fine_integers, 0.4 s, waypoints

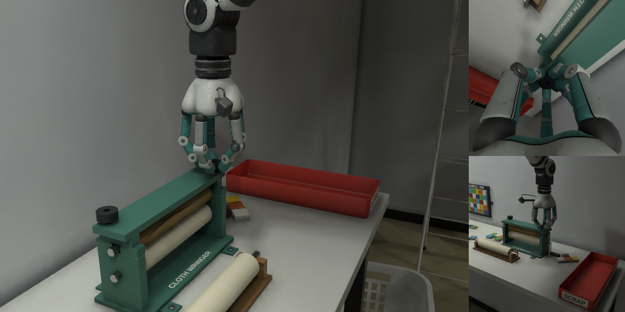R 679 -114 154, 0 0 -100, 96 -27 0, 23, tips 0 -19 145, 18 -7 145, 12 15 145, -12 16 146, -18 -6 145. Camera 327 531 409, 41 -85 -32, -90 -44 0
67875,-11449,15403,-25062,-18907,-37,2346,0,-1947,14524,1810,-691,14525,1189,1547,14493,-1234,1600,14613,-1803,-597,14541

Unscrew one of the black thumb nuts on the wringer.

67893,-11452,15590,-15435,-27411,31,862,0,-695,13854,112,109,13527,86,202,13540,112,-80,13441,-34,72,13496
